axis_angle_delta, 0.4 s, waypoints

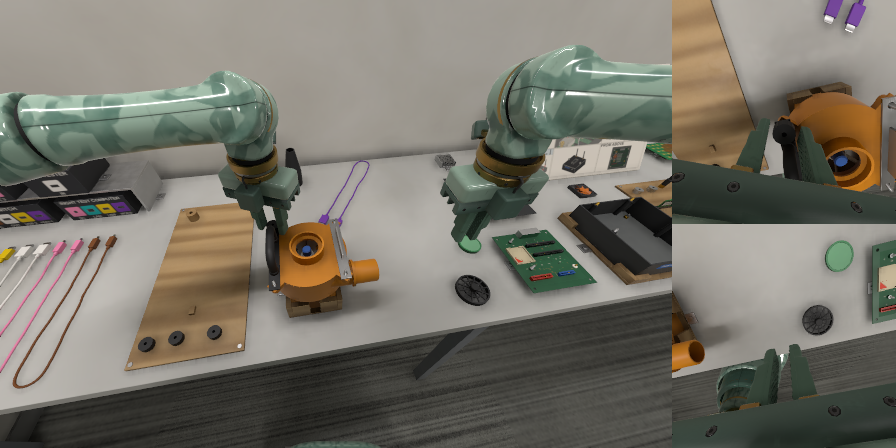R 441 -210 981, 0 -2 -100, 17 -99 2, 14. L 489 118 946, 0 0 -100, -29 -96 0, 32. Base. Head 0 48. Camera 179 0 1292, 67 0 -74, 0 -100 0

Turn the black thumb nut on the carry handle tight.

right position: 0.0 0.0 0.0; rotation: 0.43 0.79 -0.43 0.5
left position: 0.1 -0.1 0.1; rotation: 0.00 0.00 1.00 46.5; gripper: 2.9
base: 0.0 0.0 0.0
